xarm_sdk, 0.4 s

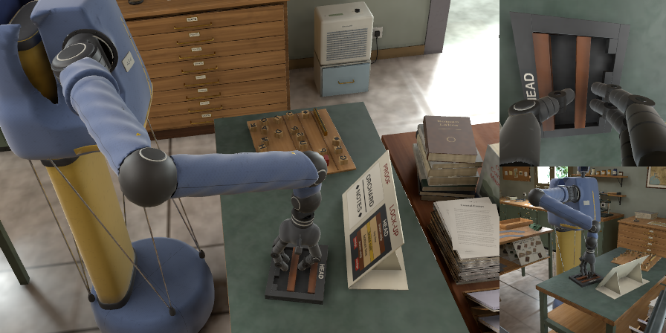R 629 -545 33, -14 3 -99, -97 19 15, 26, tips 0 -25 177, 15 23 178, -15 24 178. Camera 591 -1601 1289, -5 77 -64, 100 0 -7
arm.set_servo_cartesian([628.9, -545.3, 32.6, 171.6, 0.1, -101.1])
arm.set_gripper_position(144)
arm.move_thumb(0.0, -24.9, 176.8)
arm.move_index(15.2, 23.1, 177.8)
arm.move_middle(-15.2, 23.6, 177.9)

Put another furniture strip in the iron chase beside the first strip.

arm.set_servo_cartesian([607.8, -541.8, 34.5, 163.6, -0.1, -101.1])
arm.set_gripper_position(145)
arm.move_thumb(0.0, -24.5, 176.7)
arm.move_index(15.2, 23.6, 177.8)
arm.move_middle(-15.2, 24.0, 177.9)
